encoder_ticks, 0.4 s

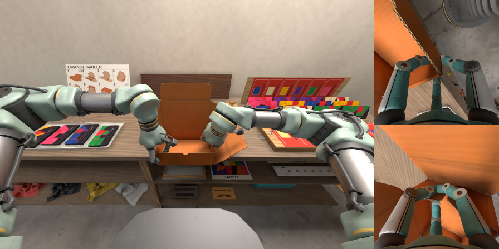R joints 92 32 -87 121 -152 111 80, 521 -108 46, 48 1 -87, -77 48 -42, 0, tips 0 -5 145, 5 3 145, -9 4 146. L joints 105 34 -97 116 -109 100 -130, 430 115 54, 0 -4 -100, -100 -1 0, 28, tips 0 22 146, 19 -11 146, -19 -11 147. Torso joints 253. Base. Head 0 37. Camera 113 0 452, 79 0 -61, 0 -100 0
3090,2416,1061,3422,316,3316,2958,0,0,-5,145,5,3,145,-9,4,146,3243,2430,939,3363,807,3187,572,28,0,22,146,19,-11,146,-19,-11,147,253,0,0,2048,2048,2472

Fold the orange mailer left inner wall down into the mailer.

3089,2415,1060,3419,315,3315,2958,44,0,23,122,-30,-17,109,30,-17,107,3296,2433,964,3298,858,3234,573,28,0,22,147,19,-11,146,-18,-10,146,253,0,0,2048,2047,2472
